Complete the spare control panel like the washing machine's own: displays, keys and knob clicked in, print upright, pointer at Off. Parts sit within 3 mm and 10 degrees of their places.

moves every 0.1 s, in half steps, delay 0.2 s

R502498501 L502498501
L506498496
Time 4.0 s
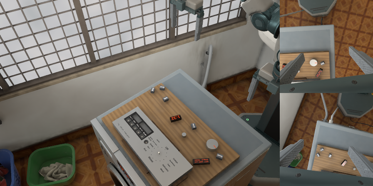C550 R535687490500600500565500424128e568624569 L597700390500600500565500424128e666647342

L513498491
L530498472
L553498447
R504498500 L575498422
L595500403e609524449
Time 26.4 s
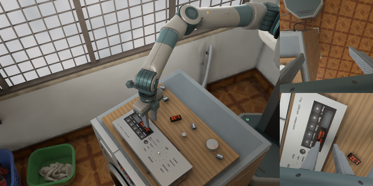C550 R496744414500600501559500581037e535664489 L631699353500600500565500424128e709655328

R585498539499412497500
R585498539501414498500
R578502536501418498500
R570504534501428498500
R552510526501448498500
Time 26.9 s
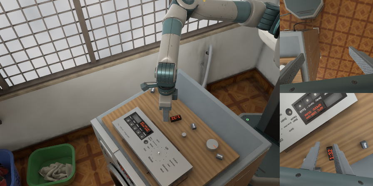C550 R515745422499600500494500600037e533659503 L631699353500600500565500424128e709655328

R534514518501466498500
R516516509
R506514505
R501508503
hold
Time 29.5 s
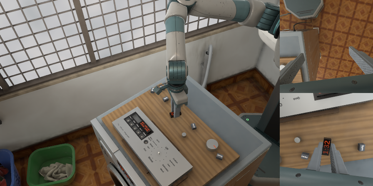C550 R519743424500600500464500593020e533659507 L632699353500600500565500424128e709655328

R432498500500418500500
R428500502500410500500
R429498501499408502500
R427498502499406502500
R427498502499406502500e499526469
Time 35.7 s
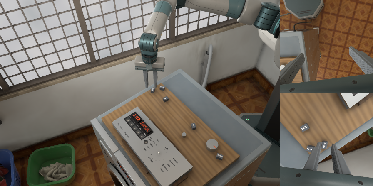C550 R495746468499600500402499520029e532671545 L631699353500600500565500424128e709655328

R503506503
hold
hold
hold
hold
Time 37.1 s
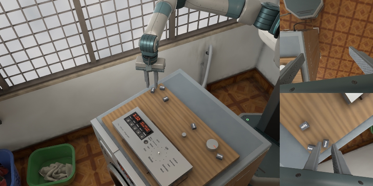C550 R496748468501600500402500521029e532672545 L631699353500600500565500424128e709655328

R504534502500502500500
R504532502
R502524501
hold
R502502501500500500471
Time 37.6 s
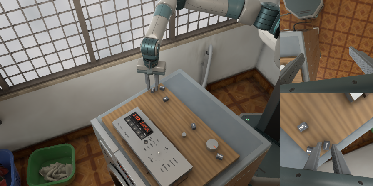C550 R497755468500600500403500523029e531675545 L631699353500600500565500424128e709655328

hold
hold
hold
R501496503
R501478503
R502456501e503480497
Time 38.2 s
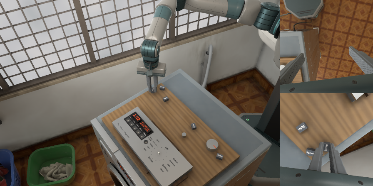C550 R497755468500600500403500523017e531675545 L631699353500600500565500424128e709655328

R498434495500496500500e504470491
R491426485500490500500e502466477
R475442458500476500500e494474442
R455466426500462500500
R437488394500446500500
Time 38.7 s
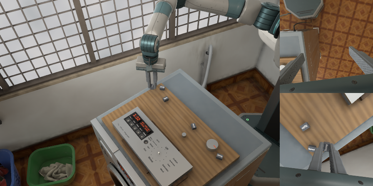C550 R495745466500600500402500519017e532670542 L631699353500600500565500424128e709655328

R424498377499438502500
R427500376499436502500
R430498384498440504500
R435498393497442505500e513538337
R437500398496444509500
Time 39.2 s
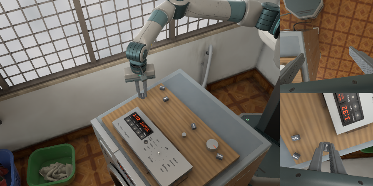C550 R481742444502600500402502480017e529672511 L631700353500600500565500424128e709655328

R442506405496448514500
R455510426495460515500
R470514451495474515500
R483512479496486509500
R494510495
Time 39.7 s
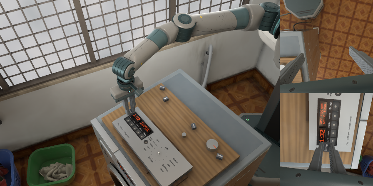C550 R469743423496600497416495446017e533678485 L631700353500600500565500424128e709655328

R499506502
R501504503499500502500
hold
hold
hold
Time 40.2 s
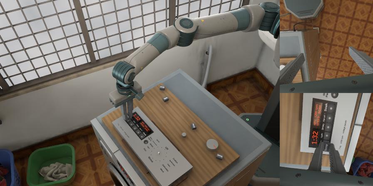C550 R467745421493600496419492442017e533679484 L631699353500600500565500424128e709655328

hold
R503498503
hold
R504498506
hold
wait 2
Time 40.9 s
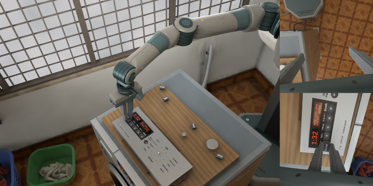C550 R467745422493600496419492443017e533679485 L631699353500600500565500424128e709655328

R503500503
R503506503
R503512503500498500500
R503516503
R503516503
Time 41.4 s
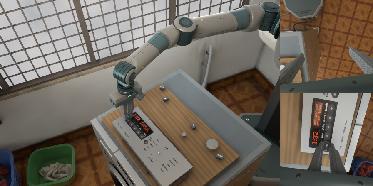C550 R468746422493600496419492442017e533680485 L631699353500600500565500424128e709655328

R503514503
R502512505
R502512505
R502518505
R501522503501500498500
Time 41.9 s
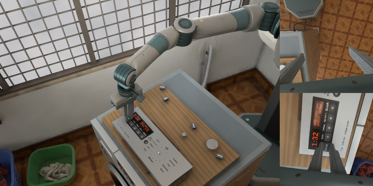C550 R468748422492600495419491442017e533681486 L632699353500600500565500424128e709655328

R501526503
hold
hold
R502520505
R502514505
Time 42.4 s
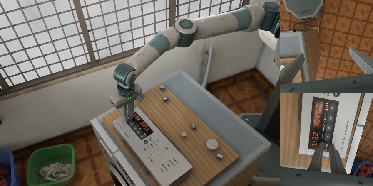C550 R468748422493600495419491442017e533682484 L632699353500600500565500424128e709655328

R502510505
R502506505
hold
hold
R503500503
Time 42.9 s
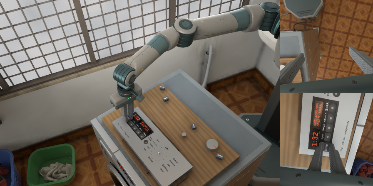C550 R468748422493600495419492442017e533681485 L632699353500600500565500424128e709655328

R503496503
R503494503
hold
hold
R502500505
R500504504
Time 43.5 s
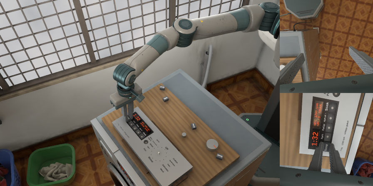C550 R468748422493600496419492442017e533681485 L631699353500600500565500424128e709655328

R501510503
R503514503
R503516503
R503516503
R503516503
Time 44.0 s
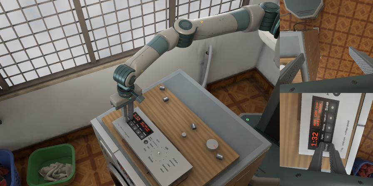C550 R467750422493600496419492442017e533682485 L631699353500600500565500424128e709655328

hold
R503514503
R503508503
R503504503
R503500503
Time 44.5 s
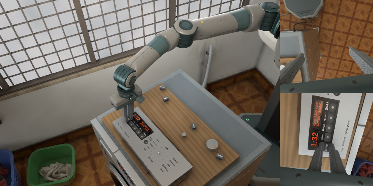C550 R467750422493600496419492442017e533682484 L632699353500600500565500424128e709655328

R503496503
hold
hold
hold
hold
R503494503499500502510
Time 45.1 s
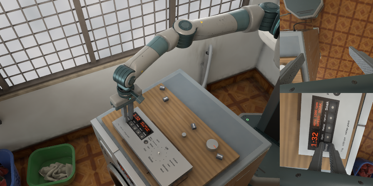C550 R467750422494600496419493442017e533682485 L631699353500600500565500424128e709655328

R503494503499500502506
hold
hold
R502496505
R502488505
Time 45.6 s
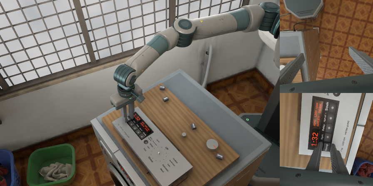C550 R467749422493600496419492442023e533681485 L632699353500600500565500424128e709655328

R504480506501504498500
R507472508501508498500
R521474516503522495511
R539480529505542489500
R557490544505562485500
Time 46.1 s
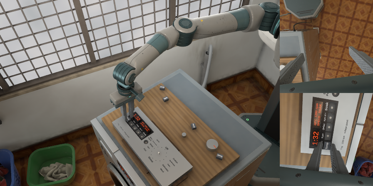C550 R469745423495600497415494448034e533679486 L631699353500600500565500424128e709655328

R568496553503574488500
R574498558501582494500
R580498561499588497500
R585498563498592499500e488476607
R587498564499594497500e494476599
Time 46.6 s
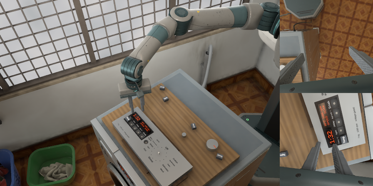C550 R482745432499600500400499496034e529675504 L631699353500600500565500424128e709655328

R587500564499596497500e498478590
R587500564499596497500
R586500562499596497500
R583500560499592497500
R574504554499582497500
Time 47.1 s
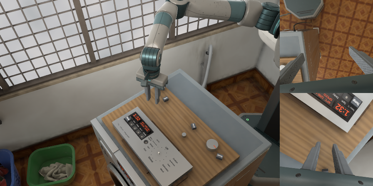C550 R502745446499600500425499566034e529670526 L631699353500600500565500424128e709655328

R556510541501562498500
R538514528501540498500
R519516515
R507514508
hold
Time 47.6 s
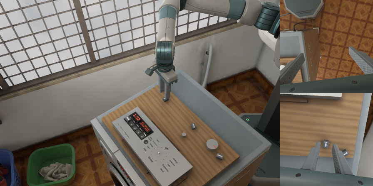C550 R511747453499600500453500588034e530670536 L631699353500600500565500424128e709655328

hold
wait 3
R502500501
R500500500
hold
hold
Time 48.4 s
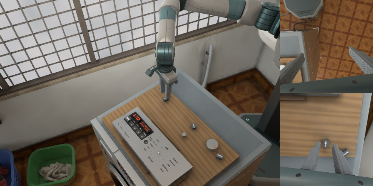C550 R511748453500600500454500589034e530671536 L631699353500600500565500424128e709655328

hold
R504506502
R504516500
R504528500e497510492
R504536502e497510492
R502532501
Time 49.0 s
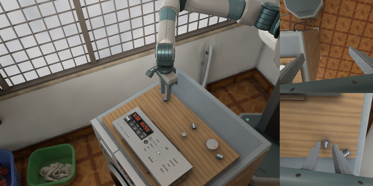C550 R511751453500600500454500589034e530672535 L631699353500600500565500424128e709655328

R501522503
hold
R501504503500502500466
hold
hold
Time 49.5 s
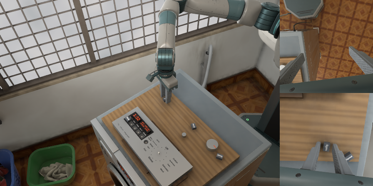C550 R512755453500600500454500589018e530673535 L631699353500600500565500424128e709655328

hold
R501494503
R501476503
R502454501
R497434497500504500500
R489426491500512500500
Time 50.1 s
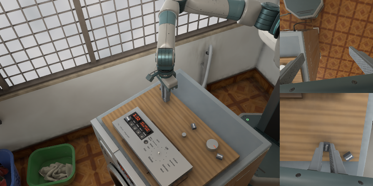C550 R511752453500600500454500589017e530672535 L631699353500600500565500424128e709655328

R470444473500532500500
R448468454500554500500
R429488434500574500500e495492405
R415496421500586500500e498496389
R410498417499592502500e501500377
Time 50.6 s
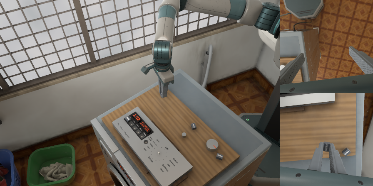C550 R504742446501600500480500598017e530668527 L631699353500600500565500424128e709655328

R409498416499594502500e507508369
R411498420500594504500
R414498423500590504500
R419500427497586505500
R423502429494580508500
